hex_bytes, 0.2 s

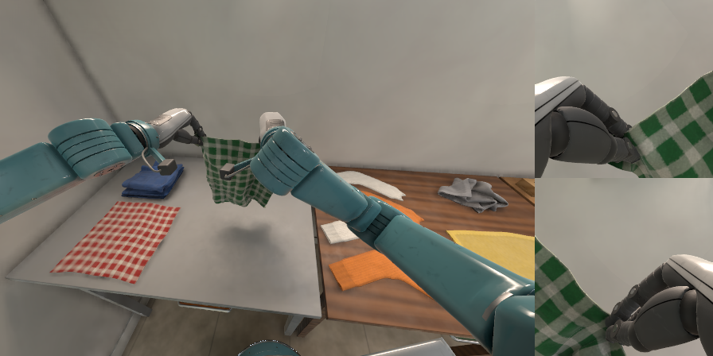R 5 242 381, 0 82 57, -1 -57 82, 0, tips 15 43 125, 22 52 126, 4 46 125. L -172 243 400, 22 81 54, -20 58 -79, 0, tips 14 -46 125, 22 -52 126, 5 -52 126. Base. Head -9 43. Camera 1411, 0 68 73, 100 0 0

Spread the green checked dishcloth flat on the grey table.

7E688E865800800800FFD8008008008008008008008008007D976B858800800800FFF800800800800800800800800800800800800800800
